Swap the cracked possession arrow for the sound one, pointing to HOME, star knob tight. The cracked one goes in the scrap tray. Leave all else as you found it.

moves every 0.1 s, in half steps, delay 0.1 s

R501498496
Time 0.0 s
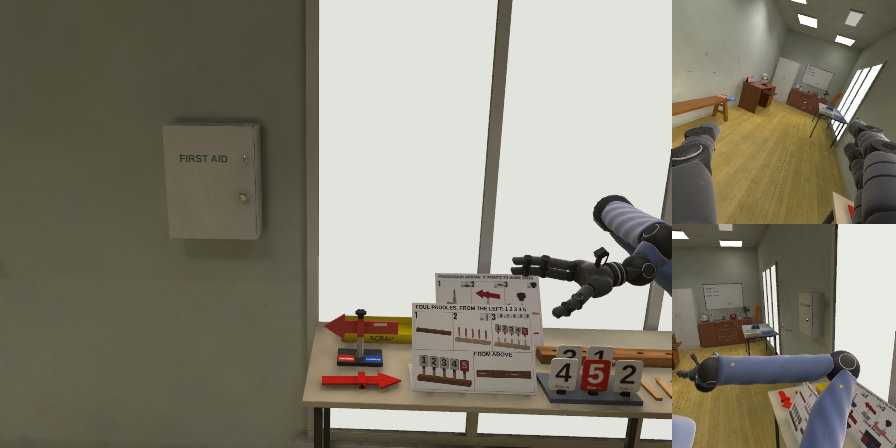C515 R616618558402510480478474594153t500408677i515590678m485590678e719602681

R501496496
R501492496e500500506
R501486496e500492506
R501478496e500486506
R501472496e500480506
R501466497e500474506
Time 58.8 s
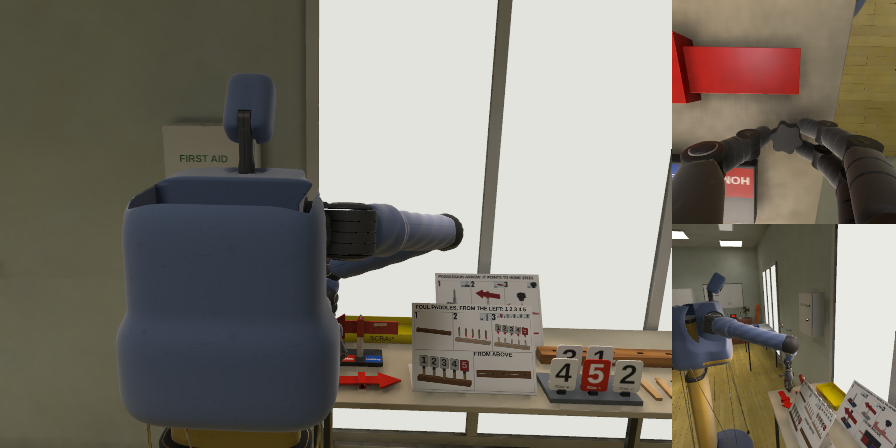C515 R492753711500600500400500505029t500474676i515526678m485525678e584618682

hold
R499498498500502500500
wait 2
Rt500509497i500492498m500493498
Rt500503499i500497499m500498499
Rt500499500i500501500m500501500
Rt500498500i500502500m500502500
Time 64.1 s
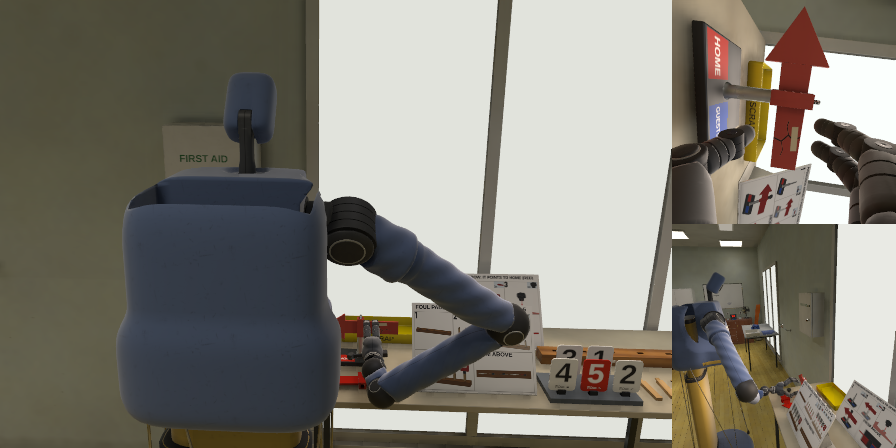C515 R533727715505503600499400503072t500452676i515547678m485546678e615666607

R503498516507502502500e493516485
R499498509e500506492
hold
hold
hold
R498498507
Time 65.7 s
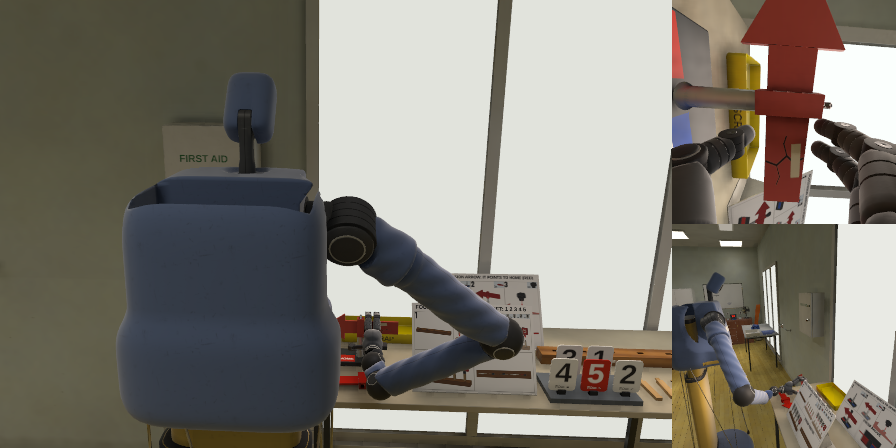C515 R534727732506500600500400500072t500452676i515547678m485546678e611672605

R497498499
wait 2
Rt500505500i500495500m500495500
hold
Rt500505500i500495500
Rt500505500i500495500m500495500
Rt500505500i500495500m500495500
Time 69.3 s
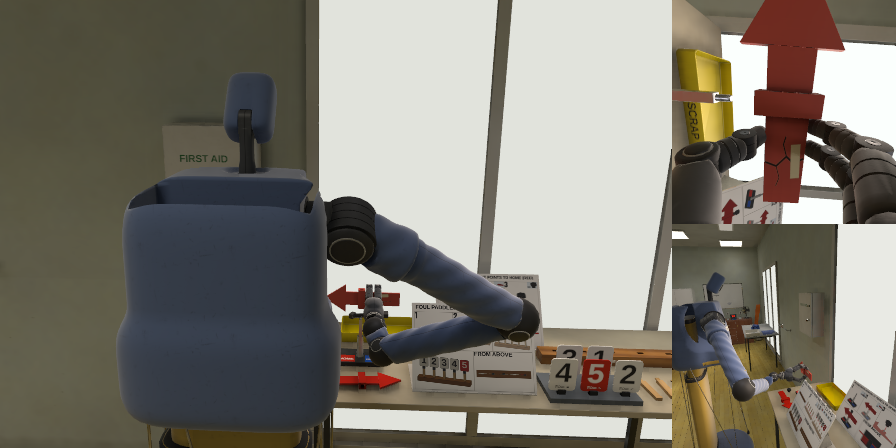C515 R535698735505507600501400507044t500469676i515535678m485534678e622655605

R516498539467498502500
R516510539467498502500
R516516537467498502500
R517516535467500502500
R518514532469500501500e524428518
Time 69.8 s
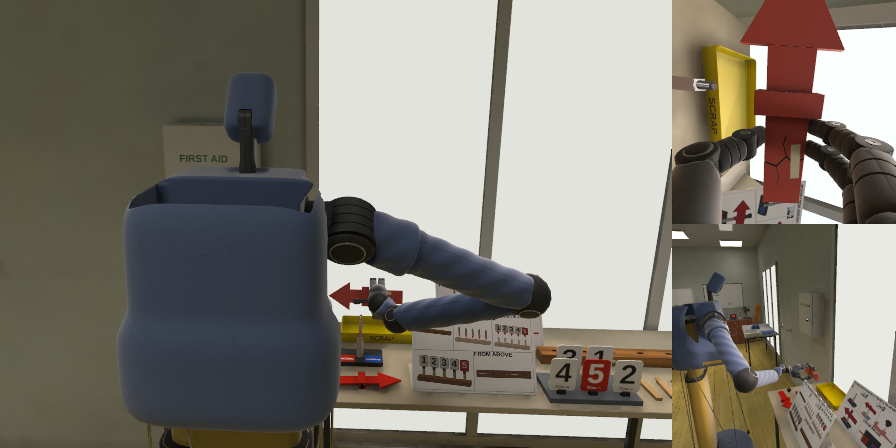C515 R539702746505536593502407536044t500469676i515535678m485534678e629639608

R514512531471498503500e519426528
R514512531471498503500e513432534
R515514529470498503500e504440541
R516516531470498503500e494450550
R514514533467500502500e490462555
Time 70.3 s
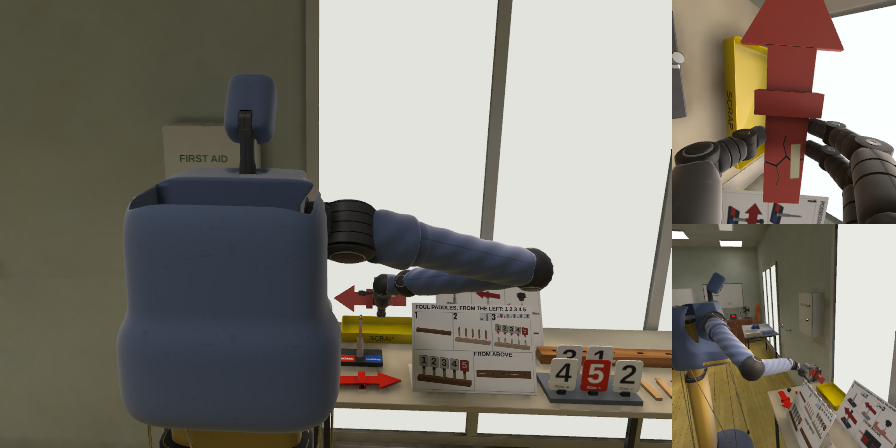C515 R543707754504556583503417556044t500469676i515535678m485535678e631626616

R515514535467500502500e482478558
R517518541465500502500e473484569
R519524548459500502500e460494586
R522524558453500502500e448494602
R525528561449500503500e433494615
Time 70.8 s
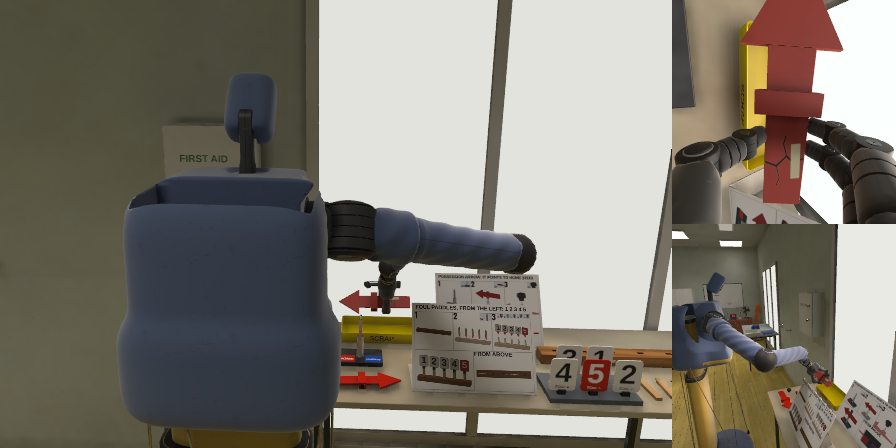C515 R550715767502582557504443582044t500469676i515535678m485535678e622620639

R524528564448502501500e418494626
R520528559451502503500e409486626
R517528554454500502500e402470624
R515526550461500502500e395466620
R514532544466500500500e389476610
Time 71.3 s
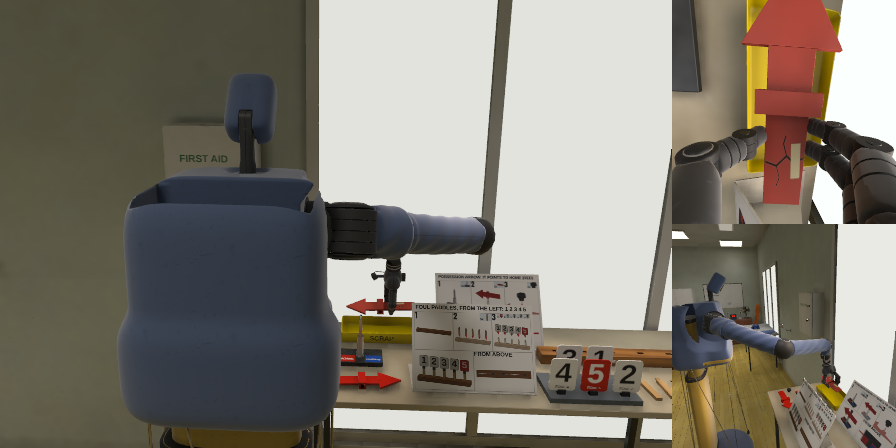C515 R557725782500599517505483598044t500469676i515535678m485535678e599614671

R511538536473500500500e385488601
R508540527481500500500e400504577
R503538516489500499500
R501530504
R498516501
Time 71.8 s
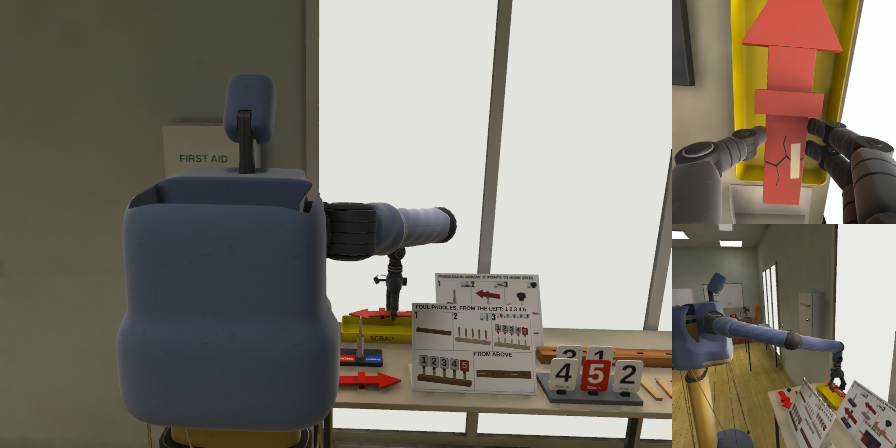C515 R559736789499600500505500600044t500469676i515535678m485535678e580614686

R497508497
hold
hold
R497496499
hold
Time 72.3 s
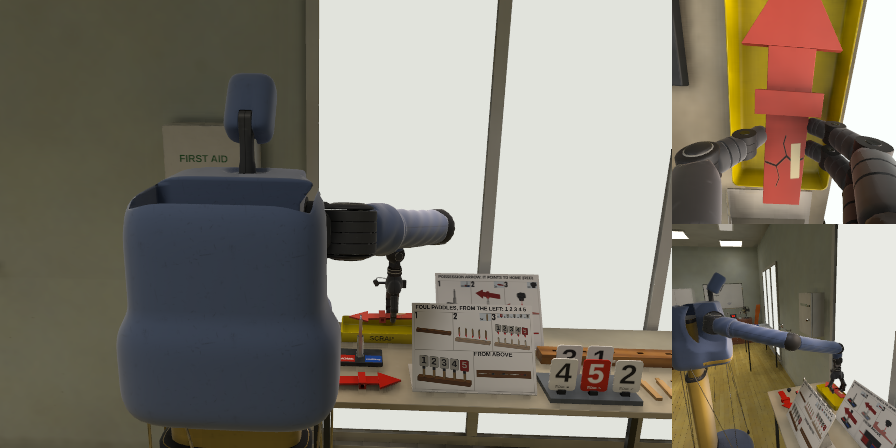C515 R559738789500600500505500600044t500469676i515535678m485535678e578615687

R497502497
R495510497
R495522497
R495534497499500498500
R494542495
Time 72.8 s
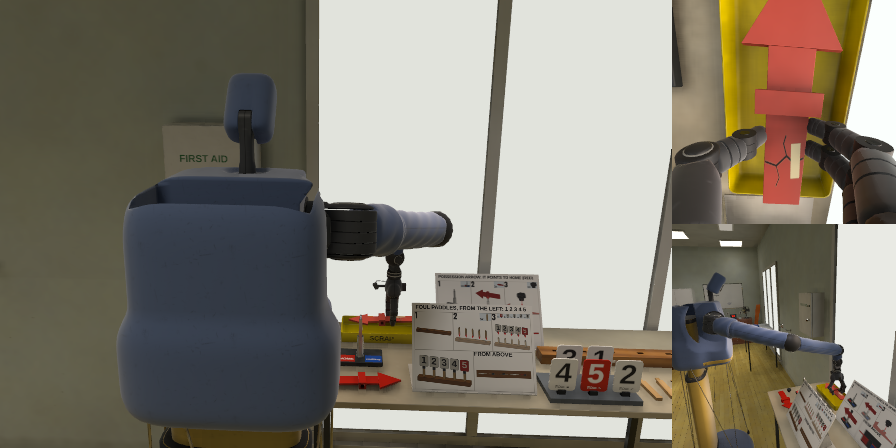C515 R559743789500600500505500600044t500469676i515535678m485535678e577617687

R495542497
R497536497
R497524497
R499512498
R499506496
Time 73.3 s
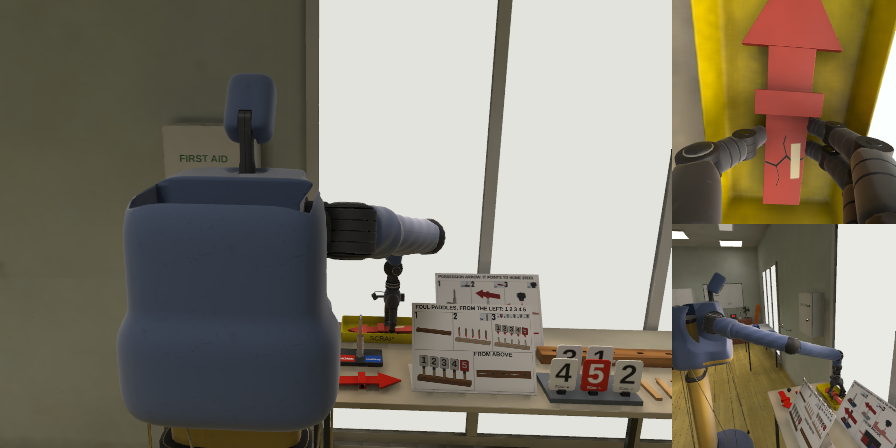C515 R559754789500600500505500600044t500469676i515535678m485535678e571624689

hold
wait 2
Rt500517495i500486497m500485497
Rt500502500i500499500m500498500
Rt500499500i500501500m500501500
Rt500498500i500503500m500503500
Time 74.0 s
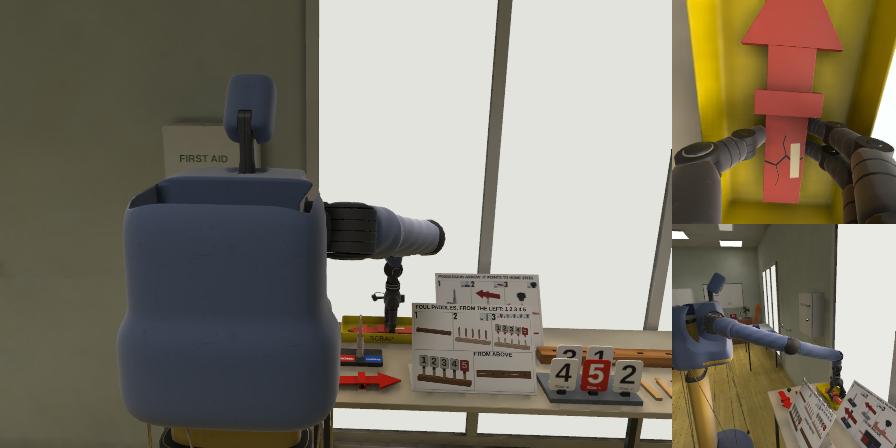C515 R558754789500600500505500600048t500466677i515536678m485536678e571625689

R499498498t500497500i500503500m500503500
Rt500493500i500505500m500505500
Rt500492500i500505500m500505500
Rt500493500i500505500m500505500
Rt500498500i500504500m500504500
Rm500503500
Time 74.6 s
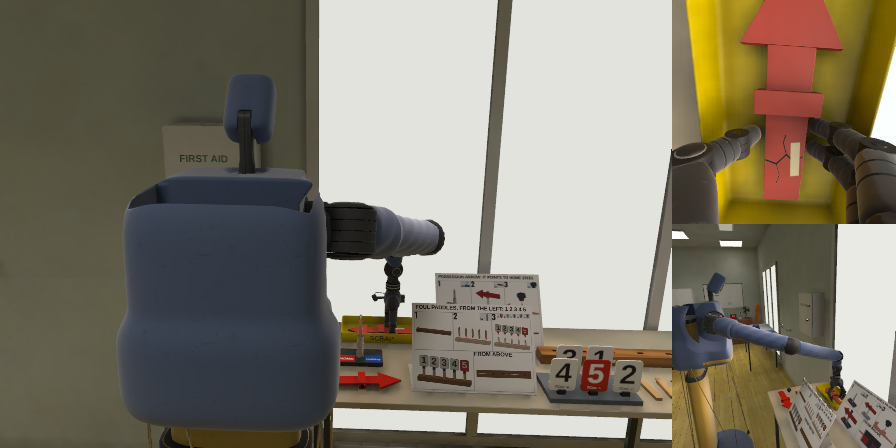C515 R559754789500600500505500600061t500458677i515542678m485542678e571625689

R497494497
R497488497i500499500m500499500
R499478496t500505499i500497500m500497500
R499464496t500511498i500492499m500491499
R496448495t500501500i500499500m500499500
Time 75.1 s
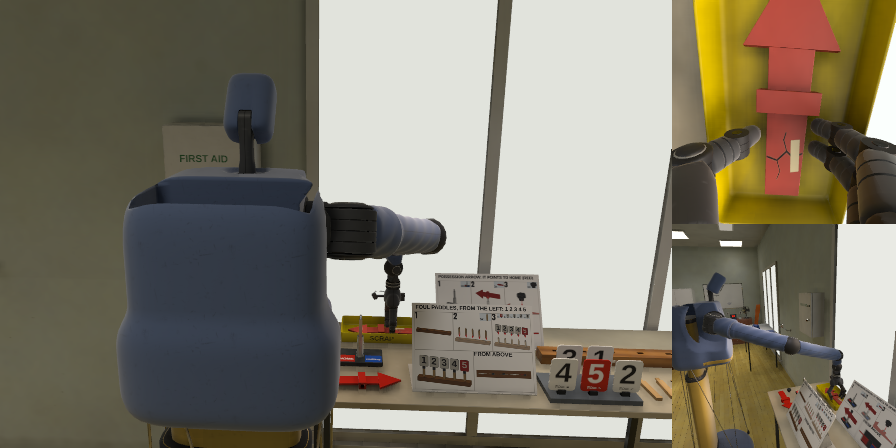C515 R559750788501600500505500600055t500463676i515540678m485540678e573623688

R494430494502496499500t500496500i500499500m500499500e520462498
R491420484506488498500t500493501e543462483
R487416471511476495500e565470461
R483418459517466493500e580466448
R476424451521458494500e587468435
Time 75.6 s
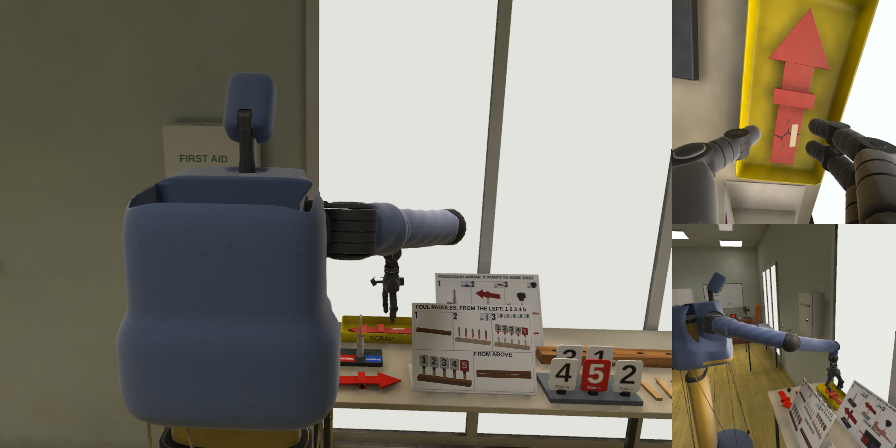C515 R557732784503600508491493599058t500459676i515539678m485539678e586614682

R473428446523454493500e586478425
R470430438524448490500
R468430430523442487500
R465436427520438483500
R463442428515436481500
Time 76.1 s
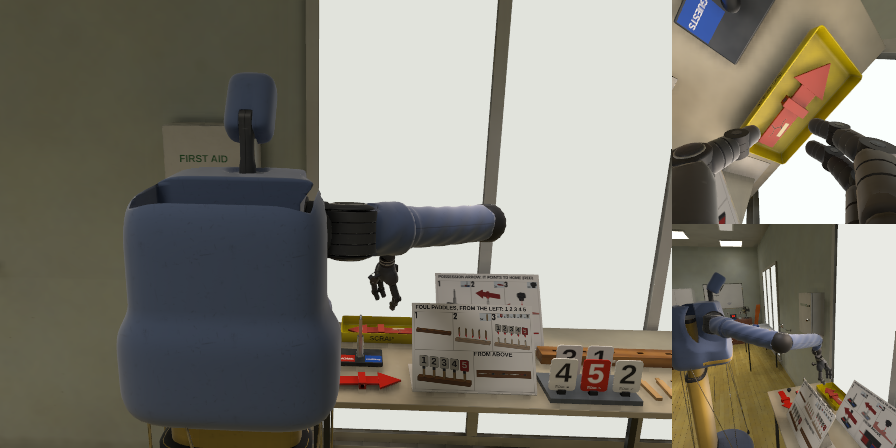C515 R548710766504594534438475575058t500459676i515539678m485539678e613603657

R462452426509436476500e536474455
R462460426505436475500e525470467
R462470426502436474500
R462476426502436472500
R464486425499438471500
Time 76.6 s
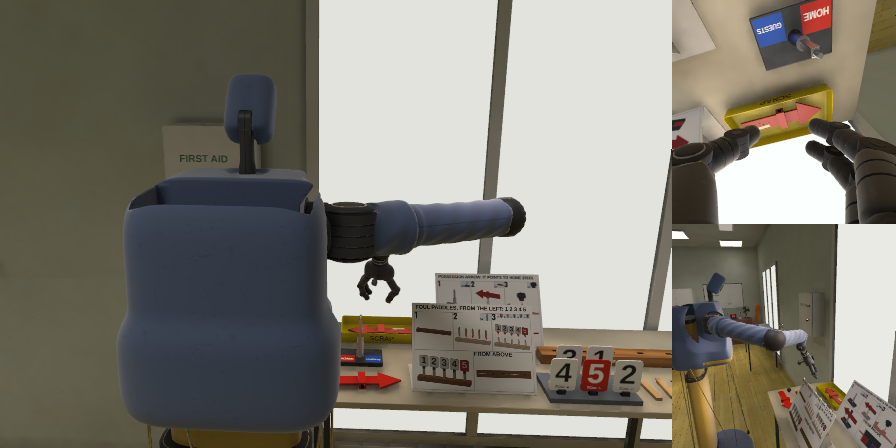C515 R538700746502591542403492523058t500459676i515539678m485539678e621596647

R462494426497438471500
R460504426496438472500e505492494
R463512428494438473500
R462522426494436473500
R463532428492438473500
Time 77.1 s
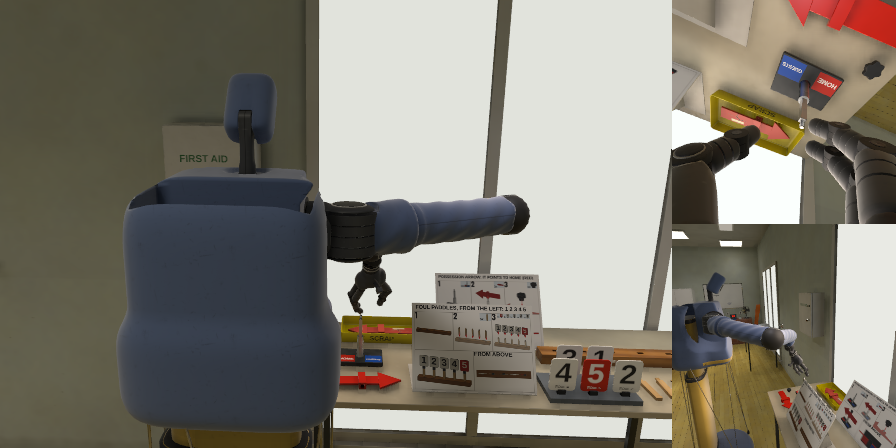C515 R528703725502591541409518462058t500459676i515539678m485539678e622596646

R464538430488438474500
R464544430487438477500e490514514
R466552431482440483500e488512514
R467560433476440484500
R465566435473440487500
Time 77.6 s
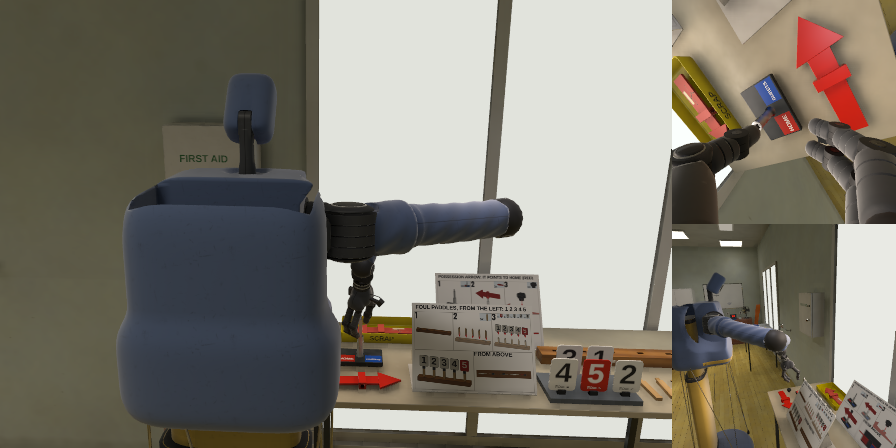C515 R519717706499596528451524416058t500459676i515539678m485539678e617600652

R467572439470442490500
R471574448470450492500
R475574453475456493500e464530538
R481562466482468495500
R487550477487480498500
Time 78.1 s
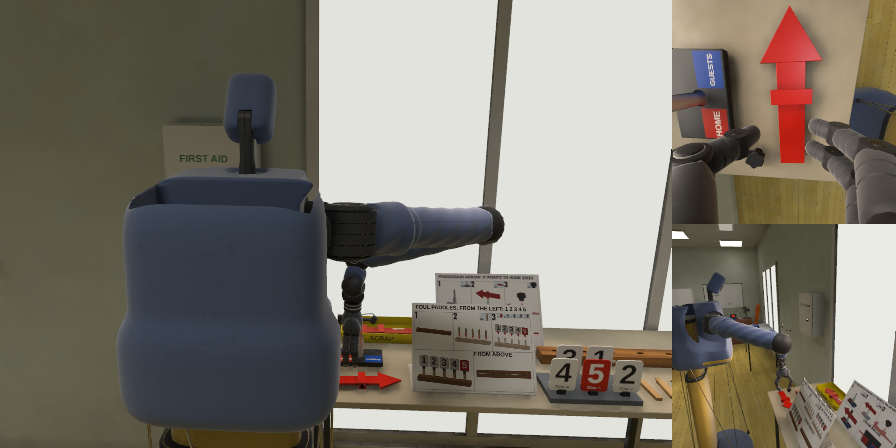C515 R512738692500600503495503400058t500459676i515539678m485539678e608608663

R494536487493490498500
R498520494
R499508498
hold
hold
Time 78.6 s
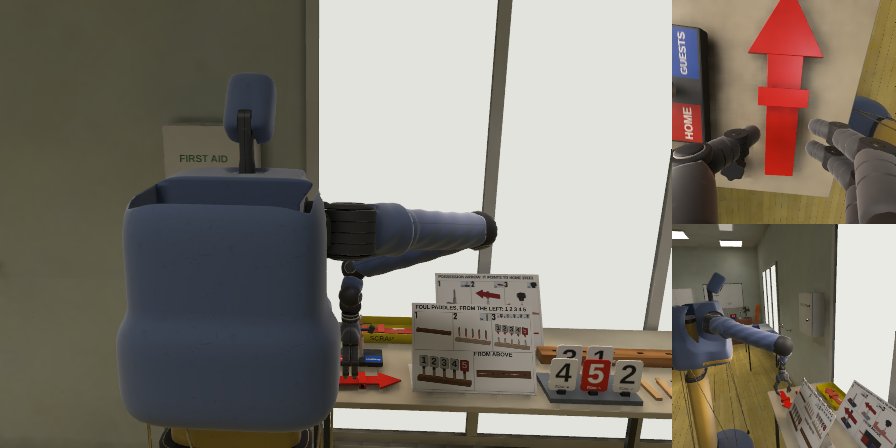C515 R512744691500600500500500400058t500459676i515539678m485539678e605612665

R496502501t500496500i500504500m500504500
R497508503t500495500i500505500m500506500
R499514503500498500500
R499520503
R499526503
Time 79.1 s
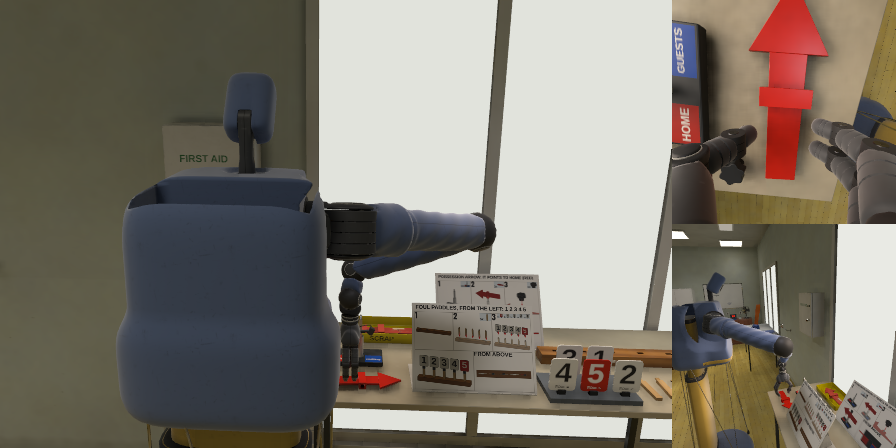C515 R512747692500600500501500400067t500454676i515544678m485544678e605614665

R499528503
R498524501
R497518499
R497514499
R499508498
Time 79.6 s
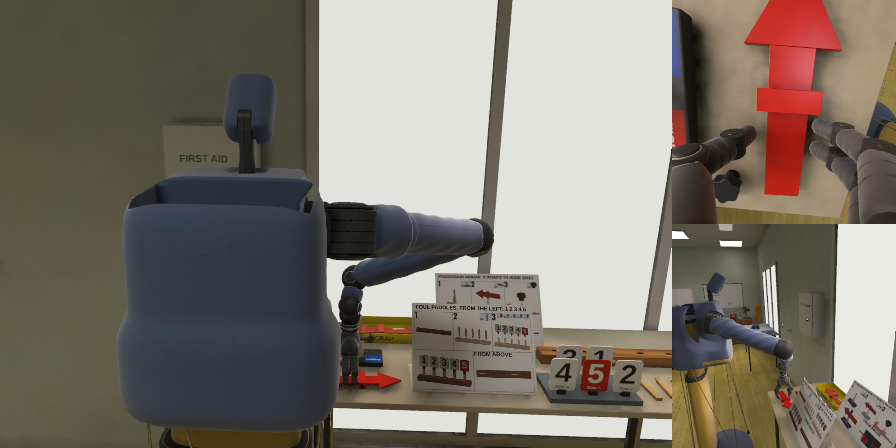C515 R511754692500600500501500400068t500454676i515544678m485545678e603618665

hold
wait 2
R497498499t500505500i500495500m500495500
hold
Rt500505500
R499498496t500505500i500495500m500495500
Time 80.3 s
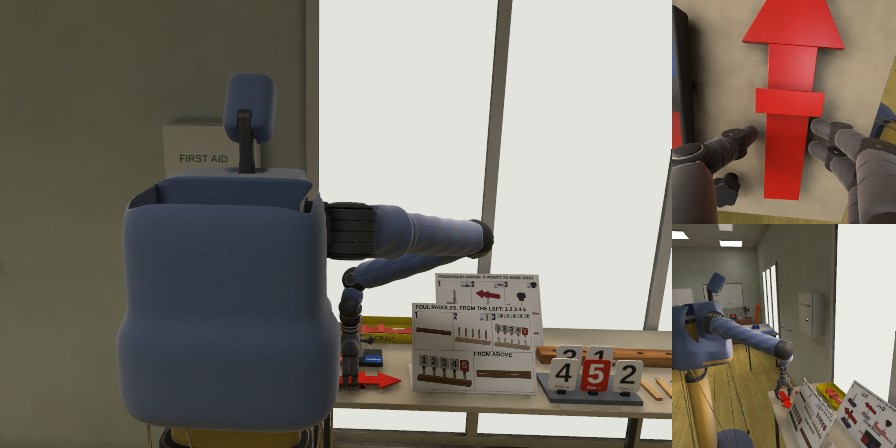C515 R512755692500600500501500400060t500458676i515540678m485541678e603619665

Rt500505500i500496500m500495500
Rt500505500i500496500
Rt500505500i500496500m500496500
Rt500505500i500496500m500496500
Rt500505500i500500501m500496500
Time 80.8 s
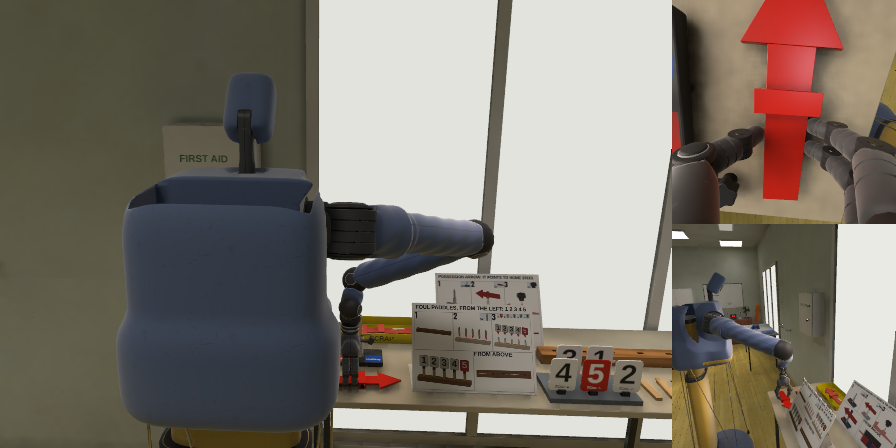C515 R512755692500600500501500400049t500465677i515536678m485536678e603619665

Rt500502500i500499500m500499500
Rt500514496i500489498m500490498
Rt500525491i500480495m500481495
Rt500531488i500475493m500476493
hold
Ri500475493m500475493
hold
R497496499
R497488499
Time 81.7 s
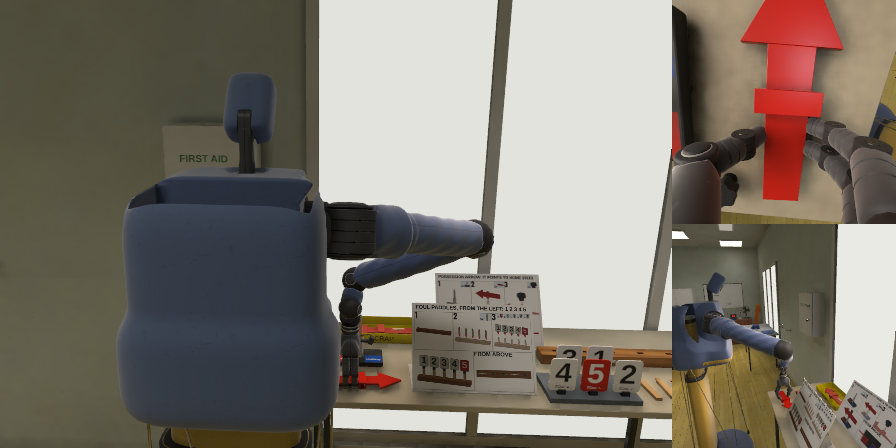C515 R512755692500600500501500400044t500468676i515534678m485534678e603619665

R497478499e510484497
R497466499e508476500
R497454499
R500446500503504501500
R501444504507512502500
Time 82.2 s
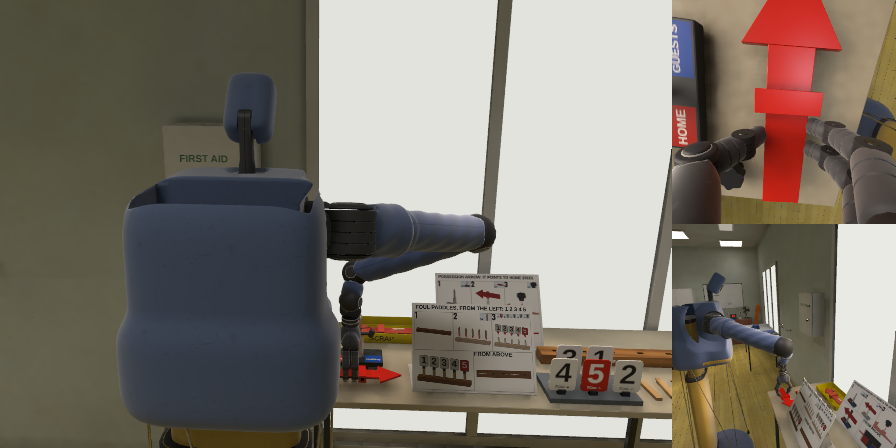C515 R512745692499600501499501400044t500468676i515534678m485534678e606613664

R504450505511522503500
R505456511516534504500
R509464514520544504500
R511470515523550507500e529498460
R510472518526552509500e530498461
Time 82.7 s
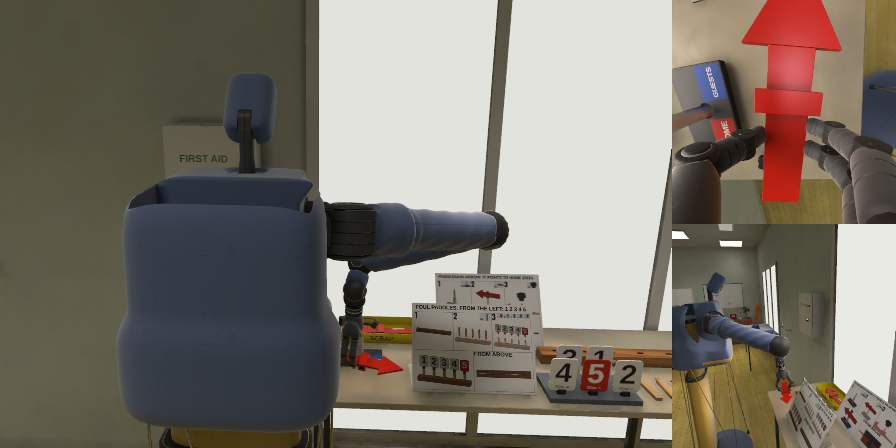C515 R514735696498598518464516408044t500468676i515534678m485534678e613610656

R510470518526552511500e526504461
R510470518527552513500e529508458
R511470515528550516500e531504451
R511472515527548519500
R511472515527548521500
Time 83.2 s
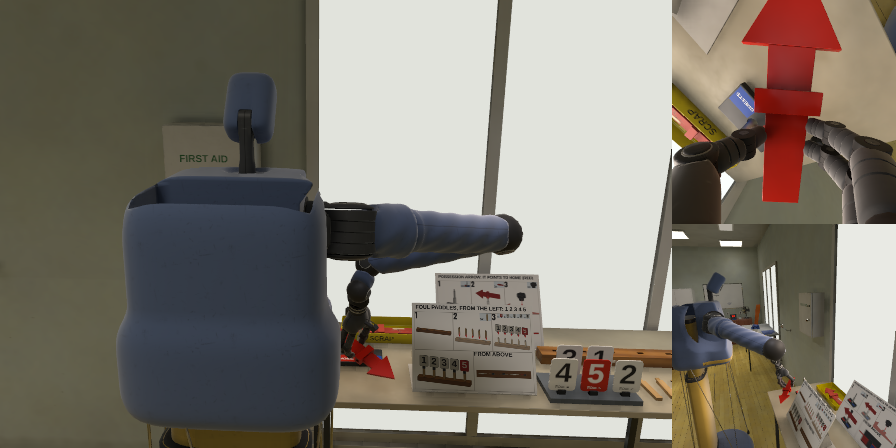C515 R518727703500591542423527442044t500468676i515534678m485534678e620611645

R509472516529548525500
R507472517527546527500
R510472518528544529500
R509472516528540529500
R508476512523532526500e533512425
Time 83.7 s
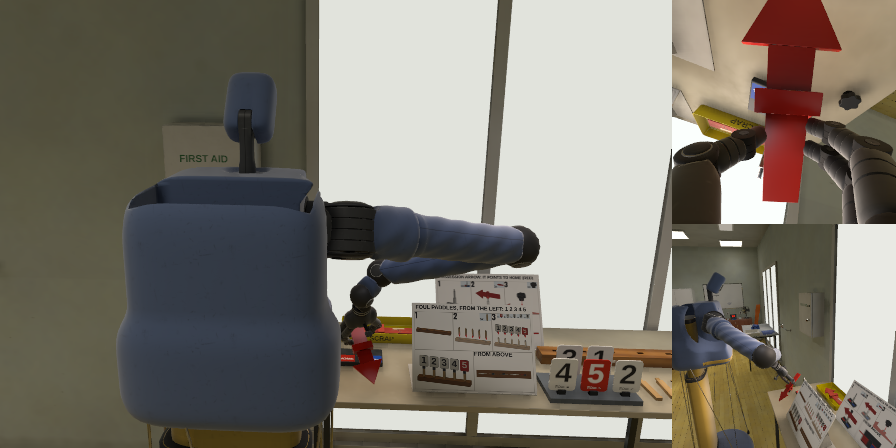C515 R521720708502577563402512488044t500468676i515534678m485534678e628616629

R506478513520526525500e527510433
R504478513520524525500e522516437
R504478511520522525500e513522448
R506478513522522525500e508526460
R506480513523522526500
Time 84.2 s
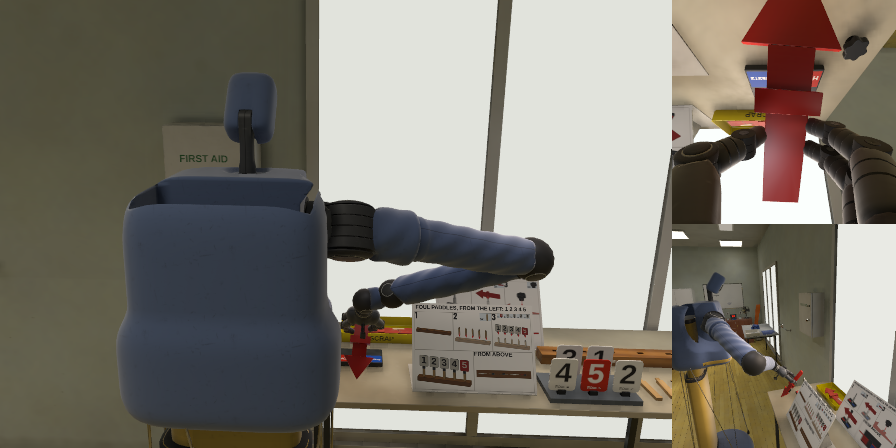C515 R523715712503566575402489513044t500468676i515534678m485534678e632621618

R509478514523522528500
R509478514524522530500
R507478517526524536500
R510476518529524541500
R512474519533524544500
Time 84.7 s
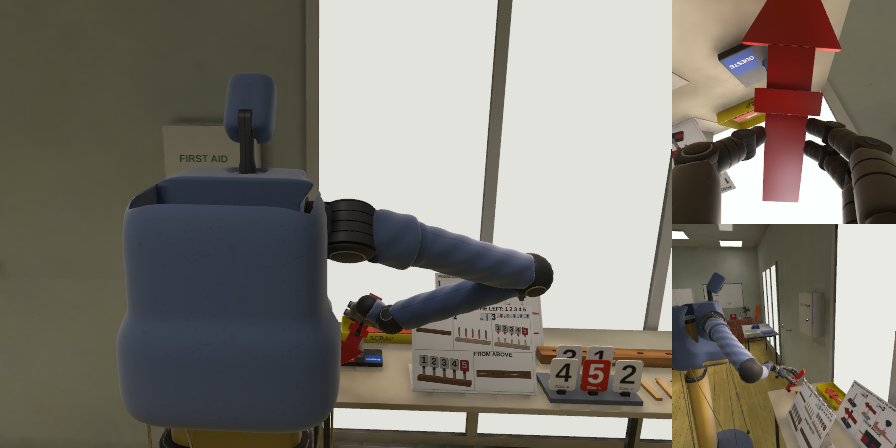C515 R526709717502549587417453529044t500468676i515534678m485534678e630632614

R510472520533524546500i500475492e484544501
R508472520531522547500e483538505
R510472520531520547500e485536500
R510472520532516549500e489530497
R508474519531512551500e489526497
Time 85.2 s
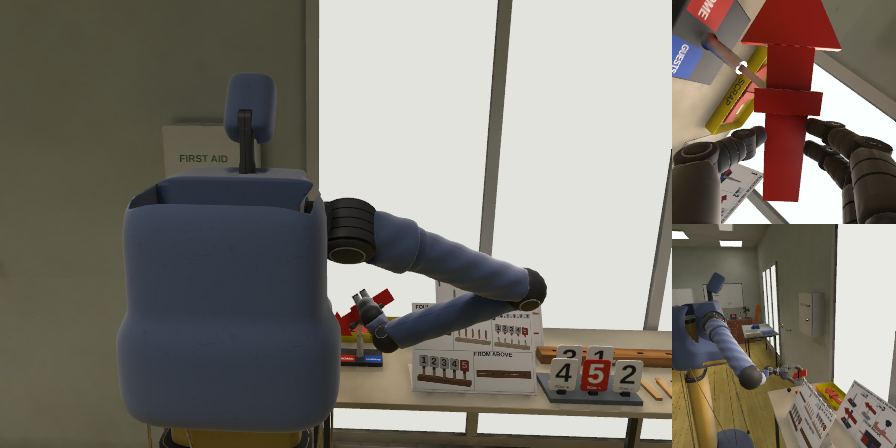C515 R530701724503525597454414523044t500468676i515534678m485534678e626641614

R508474519530510549500e489526499
R510476520529510547500e487528504
R508486519526508542500e484534501
R503500518518506532500e484540488
R502512514512504519500e485542479
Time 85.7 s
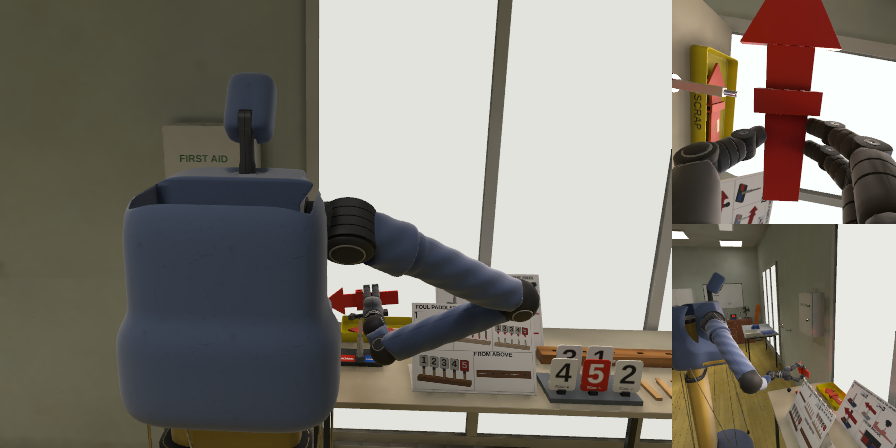C515 R533697730505503600495400504044t500468676i515534678m485534678e622650613

R499518511507502510500e489536478
R500518506e492526480
R499514503e497516482
R496508501e498508488
R497500499
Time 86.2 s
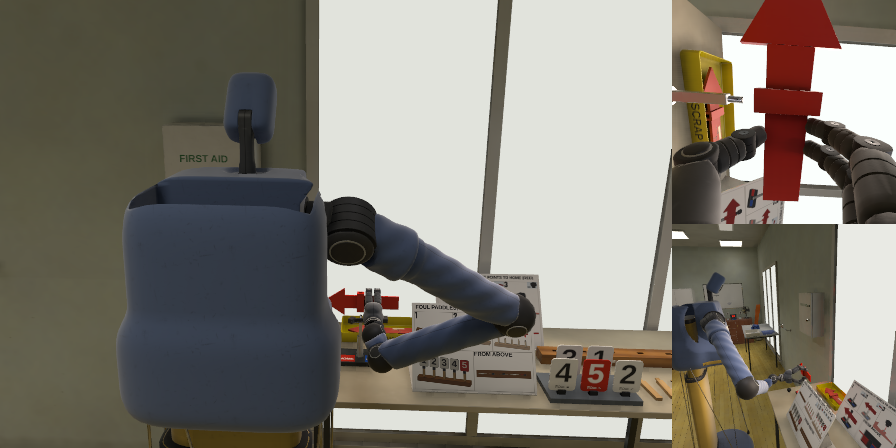C515 R533702732506501600500400501044t500468676i515534678m485534678e619657609

hold
hold
R497496499
R497500499
R499504498503498501500e504502486
R501506497503496501500e506502479
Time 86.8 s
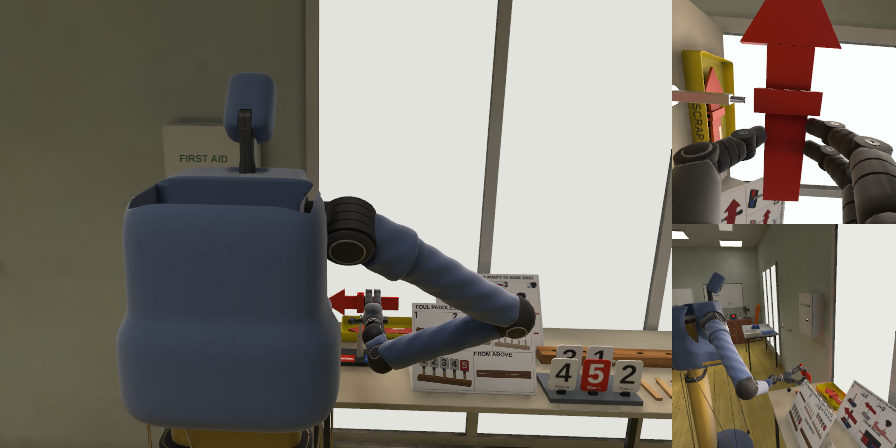C515 R534703732505500600500400500044t500468676i515534678m485534678e619658608

R501508497501496502500e507500481
R501506497e504500486
R499508498e501502491
R497506499
R497506499
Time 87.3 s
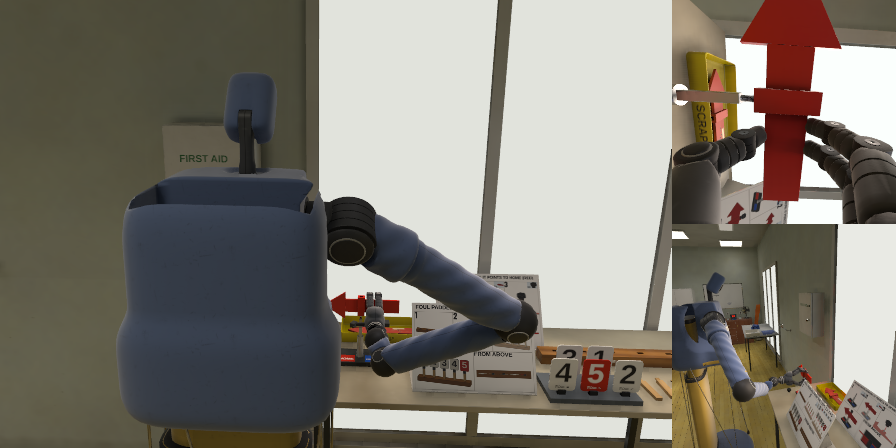C515 R534706732503500600501400500044t500468676i515534678m485534678e619660605

R497508499
R497508497
R499508496
R497508499
R497506499
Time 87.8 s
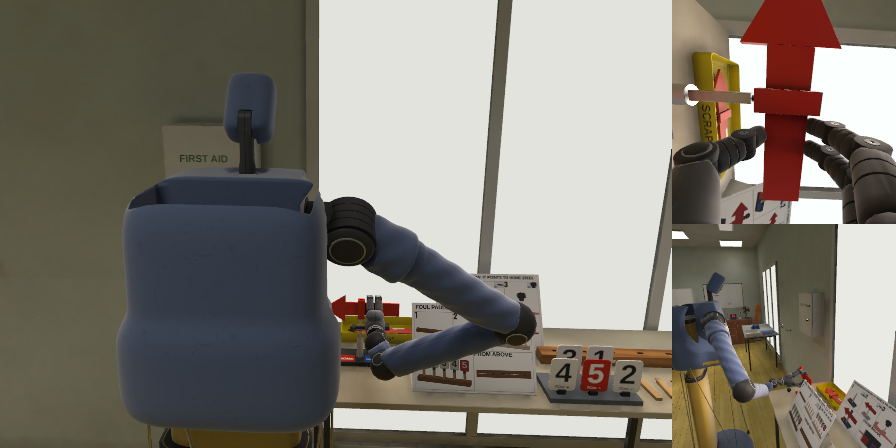C515 R534709732503500600501400500044t500468676i515534678m485534678e618661605

R497506499
R497508499
R497508499
R499506498
hold
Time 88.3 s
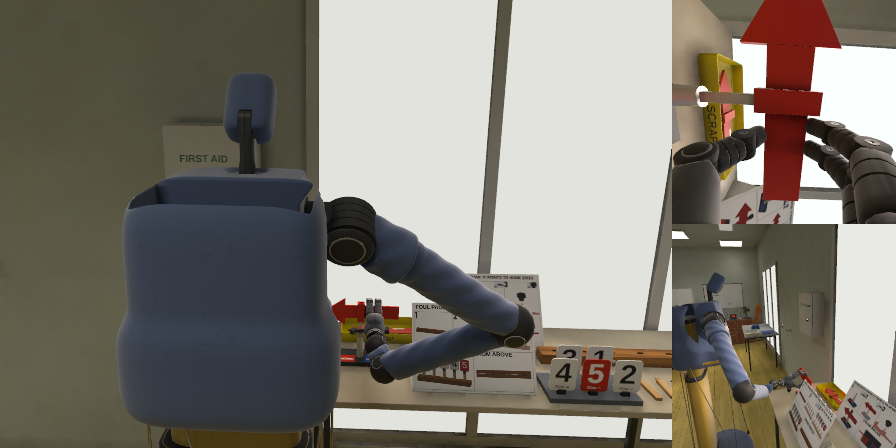C515 R534712732503500600501400500044t500468676i515534678m485534678e617663605

hold
hold
R497502499
R497510499
R497520497
R497526499
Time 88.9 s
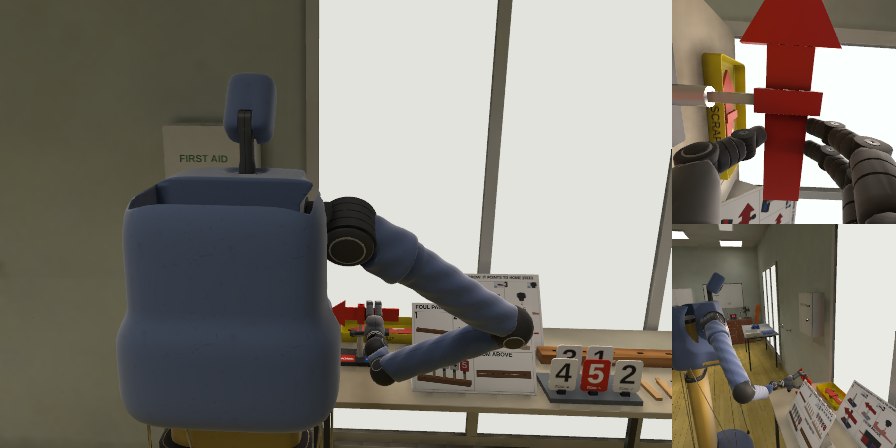C515 R534715732503500600501400500044t500468676i515534678m485534678e616664605

R497532499e491512505
R497536497e489512505
R497536499e489514504
R499532498e490512501
R499520496
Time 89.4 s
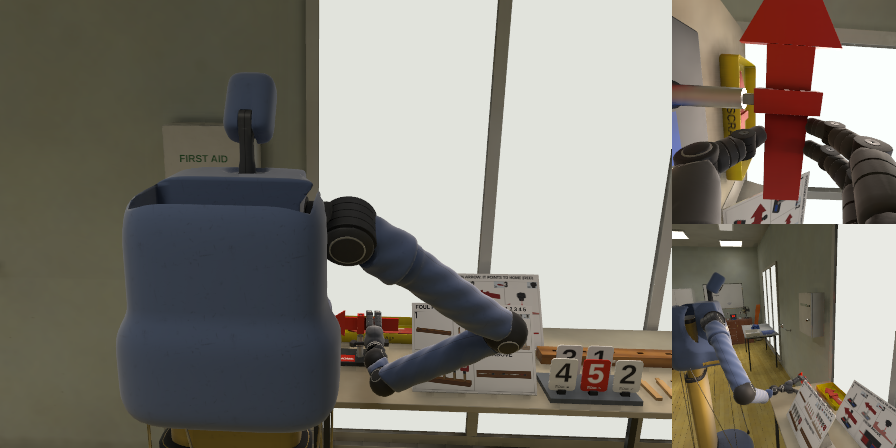C515 R534725732503499600501400499044t500468676i515534678m485534678e613669606

R497510499
hold
hold
R497496499
hold
hold
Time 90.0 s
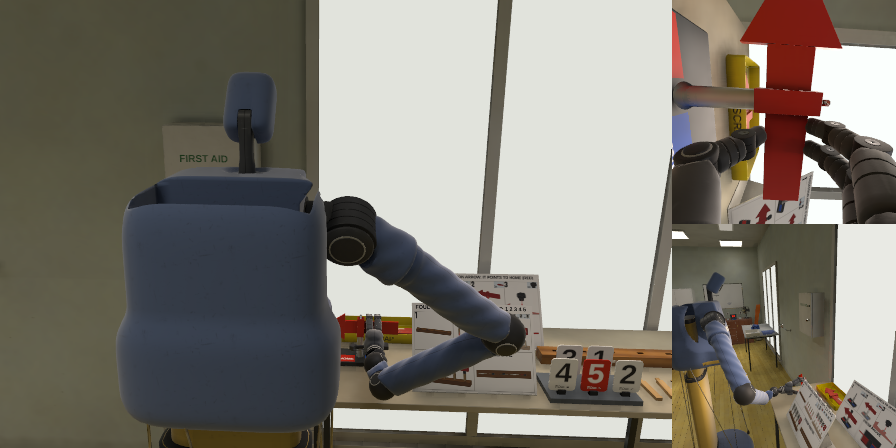C515 R534727732503500600501400500044t500468676i515534678m485534678e612669606

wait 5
Rt500528490m500476493
Rt500514496i500488497m500488497
Rt500499500i500500501m500500501
Rt500498500i500502500m500502500
Rt500498500i500503500m500503500
Rt500497500i500504500m500504500
Rt500490500i500509500m500509500
Ri500507500m500507500
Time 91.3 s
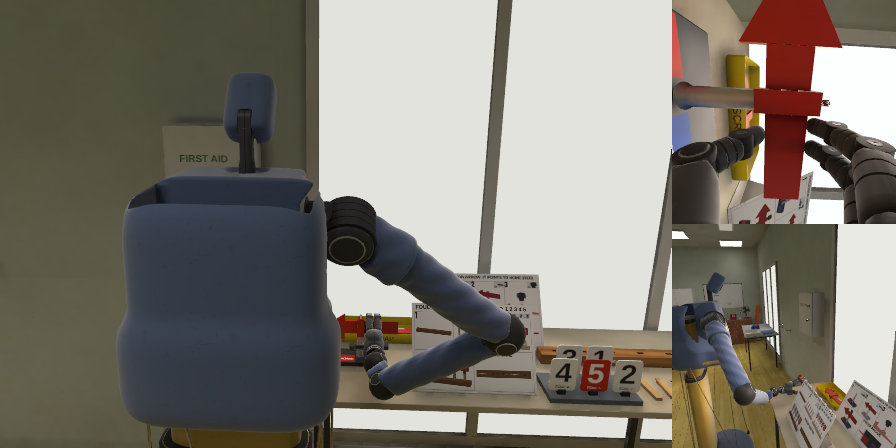C515 R534727732503500600501400500052t500464676i515538678m485538678e612669606

Rm500504500
Ri500501500m500501500
hold
R498498492
R498500486
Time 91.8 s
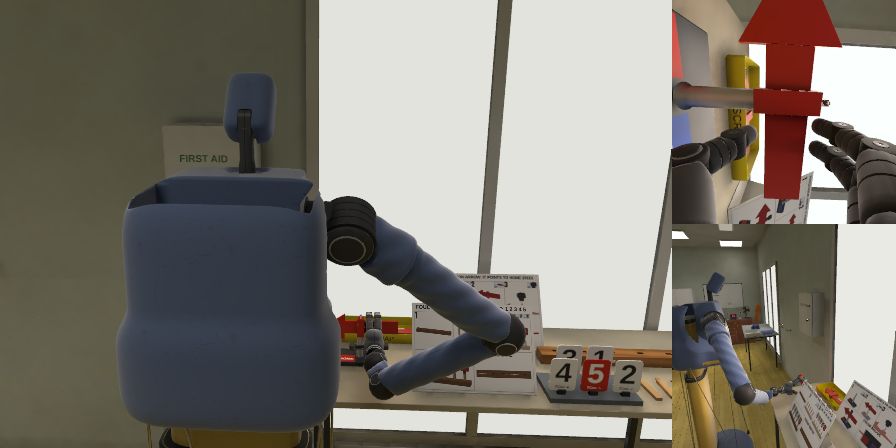C515 R534727731503500600501400500066t500455676i515543678m485543678e612669605

R499500475
R496498461e505508461
R492496452496500495500e509506453
R487496450491498490500
R479498460481498481500
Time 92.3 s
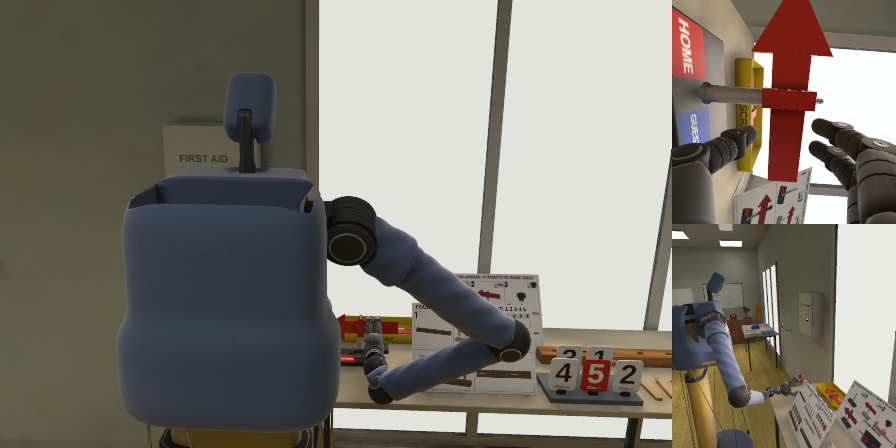C515 R533727721503503600497400504066t500455676i515543678m485543678e615670597

R470502472470496472500
R459500481459492462500
R454500487451490457500
R453500491449486457500e521454535
R453500491450480461500e524442543
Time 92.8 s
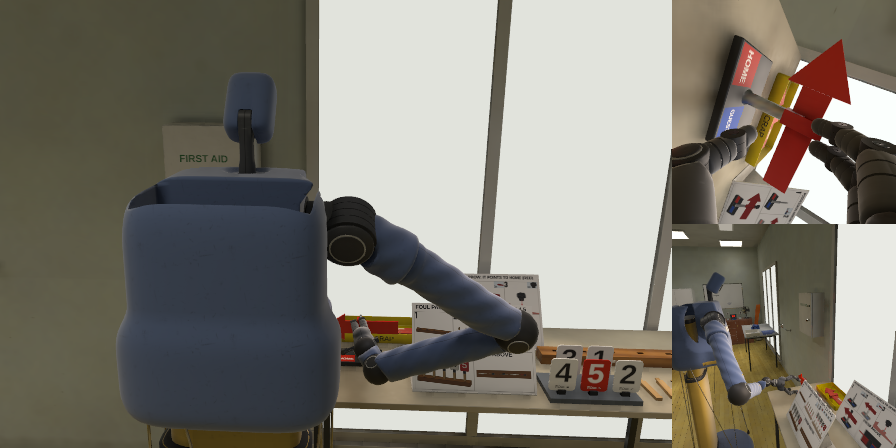C515 R522729716503540592462416538066t500455676i515543678m485543678e619662601

R462498493458480467500e524440538
R475498493470484478500
R484498495479488488500
R484496496482490491500
R482498497482490491500
